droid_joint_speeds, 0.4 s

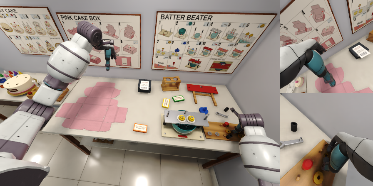R joints 4 32 12 100 -2 -87 67, 503 -638 13, 0 0 -100, 26 -97 1, 14, tips 24 33 133, 26 82 135, 9 54 93. L joints 53 39 -26 103 39 -92 28, 743 286 348, 0 0 -100, -100 0 0, 119, tips 21 13 152, 30 -130 154, 6 -130 154. Torso joints 569. Base. Camera 106 9 749, 68 8 -73, 12 -99 0

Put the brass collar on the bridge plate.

[0.00, 0.00, 0.00, 0.00, 0.00, 0.00, 0.00, 0.94, 0.000, 0.010, 0.000, 0.003, -0.014, 0.003, 0.000, 0.000, 0.000, 0.00, 0.00, 0.00, 0.00, 0.00, 0.00, 0.00, 0.00, 0.000, 0.000, 0.000, 0.000, 0.000, 0.000, 0.000, 0.000, 0.000, 0.000, 0.000, 0.000, 0.000]
